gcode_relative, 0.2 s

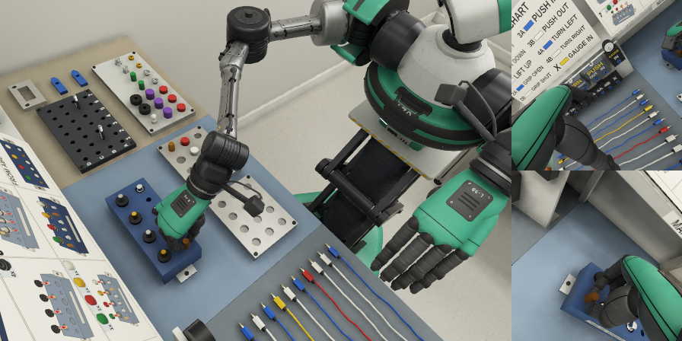R 658 -98 69, -3 0 -100, 100 0 -3, 3, tips 15 34 124, 17 58 125, 7 45 63, -10 43 57, -22 42 51. L 473 182 297, 0 0 -100, -100 0 0, 96, tips 15 12 123, 21 -106 124, 4 -106 125, -13 -107 122, -28 -104 102. Base. Camera 815 158 727, -47 -37 -80, -74 66 13

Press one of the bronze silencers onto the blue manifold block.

T1 G91 G1 X-1.1 Y0.5 Z4.2 A0.0 B0.0 C0.0 S3.9
T1 M100 (thumb) -1.0 -9.1 2.0
T1 M100 (index) -0.6 10.0 2.0
T1 M100 (middle) 0.0 0.1 1.3
